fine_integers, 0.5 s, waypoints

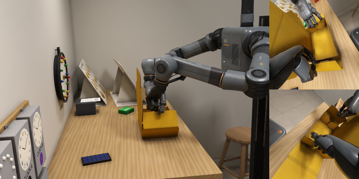R 529 -63 870, 1 -29 -96, 7 95 -29, 0, tips 66 95 79, 27 82 105, 6 85 111, -16 79 106. L 562 237 918, 2 32 -95, -37 88 29, 0, tips 16 -39 108, 24 -52 108, 6 -45 64, -14 -43 56. Base. Camera 813 1451 1331, -12 -97 -23, -99 13 -5
52908,-6321,87021,1049,30807,-4603,0,6635,9500,7922,2731,8185,10498,560,8503,11079,-1574,7861,10588,56226,23677,91796,-5707,29686,4831,0,1571,-3856,10813,2444,-5230,10753,560,-4520,6367,-1353,-4250,5614,0,0,0

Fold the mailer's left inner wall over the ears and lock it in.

52750,-6945,85392,875,31006,-5327,0,6674,9546,7861,2736,8350,10638,560,8501,11140,-1575,8474,10792,56284,19127,92237,-5555,28267,8323,0,1891,-4549,10518,2444,-4634,10460,560,-4529,6369,-1343,-4255,5606,0,0,-9
